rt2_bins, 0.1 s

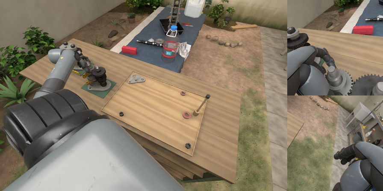R 486 -380 331, 0 0 -100, 100 0 0, 96, tips 17 -13 122, 29 106 123, 6 107 125, -18 107 121. L 323 751 159, 32 -23 -92, -48 -88 5, 28, tips 17 -17 109, 27 -77 110, 6 -45 64, -14 -43 57. Base. Head 43 54. Camera 104 50 721, 43 40 -81, 68 -73 0

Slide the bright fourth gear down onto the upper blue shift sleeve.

0 128 128 128 128 128 128 0 128 128 128 128 128 128 128 128 128 128 128 128 127 129 134 128 128 128 172 128 128 128 128 128 128 128 128 129 128 128 129 128 128 128 128 128
